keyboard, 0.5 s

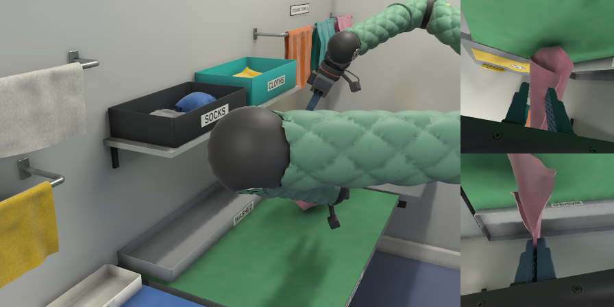R 224 366 1349, -40 90 14, -33 1 -95, 3. L 248 540 1175, 14 45 88, -99 0 16, 24. Base. Camera 684, 0 34 94, 100 1 0

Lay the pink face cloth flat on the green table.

R> a1 L> a26 f5 w16 i2 e12 l1
